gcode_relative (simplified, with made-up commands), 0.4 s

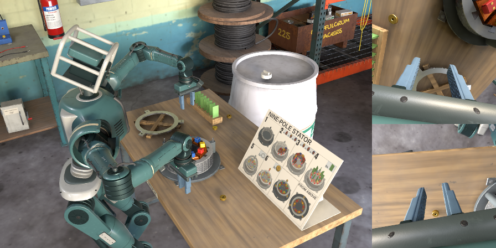R 361 -301 134, 1 0 -100, -49 87 0, 30. L 440 240 182, 0 -2 -100, -86 -51 1, 50. Base. Camera 279 -1450 1130, 7 85 -53, 99 -12 -5

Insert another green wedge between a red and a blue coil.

T2 G91 G1 X33.0 Y105.5 Z-8.0 A0.1 B-0.5 C-4.2 S50.0
